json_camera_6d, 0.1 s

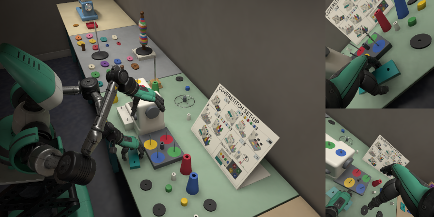R -66 6 1074, 1 78 63, 92 -26 30, 96, tips 15 -12 123, 21 106 124, 4 106 125, -13 107 122, -28 104 102. L -144 238 1280, 0 77 64, -97 16 -19, 60, tips 15 -7 125, 24 -82 125, 6 -82 125, -10 -40 66, -21 -39 59. Base. Camera 1008, 0 -77 -63
{"right": {"position": [-0.066, 0.006, 1.074], "rotation": [-0.396, -0.577, 0.714, 0.918, -0.256, 0.302], "gripper": 0.096, "thumb": [0.015, -0.012, 0.123], "index": [0.021, 0.106, 0.124], "middle": [0.004, 0.106, 0.125], "ring": [-0.013, 0.107, 0.122], "little": [-0.028, 0.104, 0.102]}, "left": {"position": [-0.144, 0.238, 1.280], "rotation": [0.249, 0.617, -0.747, -0.969, 0.160, -0.191], "gripper": 0.060, "thumb": [0.015, -0.007, 0.125], "index": [0.024, -0.082, 0.125], "middle": [0.006, -0.082, 0.125], "ring": [-0.010, -0.040, 0.066], "little": [-0.021, -0.039, 0.059]}, "base": [0.000, 0.000, 0.000]}

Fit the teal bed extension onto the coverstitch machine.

{"right": {"position": [-0.065, 0.006, 1.074], "rotation": [-0.396, -0.577, 0.714, 0.918, -0.255, 0.302], "gripper": 0.096, "thumb": [0.015, -0.012, 0.123], "index": [0.021, 0.106, 0.124], "middle": [0.004, 0.106, 0.125], "ring": [-0.013, 0.107, 0.122], "little": [-0.028, 0.104, 0.102]}, "left": {"position": [-0.141, 0.230, 1.275], "rotation": [0.249, 0.617, -0.746, -0.968, 0.158, -0.193], "gripper": 0.050, "thumb": [0.015, -0.012, 0.125], "index": [0.024, -0.077, 0.125], "middle": [0.006, -0.077, 0.125], "ring": [-0.010, -0.041, 0.066], "little": [-0.021, -0.039, 0.060]}, "base": [0.000, 0.000, 0.000]}
